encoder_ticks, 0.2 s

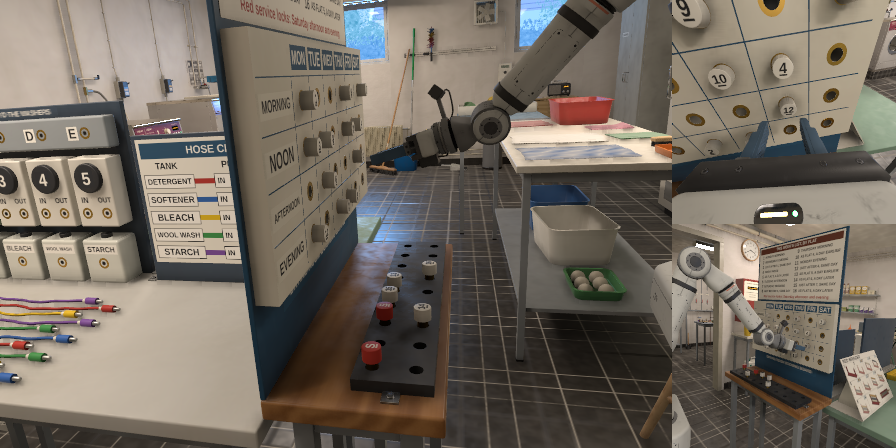R joints 7 15 124 -16 -34 14, 681 -38 1091, 96 4 -28, 3 -100 -5, 44. Torso joints 462. Camera 400 917 1249, 36 -89 -28, -93 -36 -7
2124,2219,3462,1866,1659,2204,44,462

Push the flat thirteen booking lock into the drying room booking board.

2086,2184,3457,1892,1821,2193,44,462
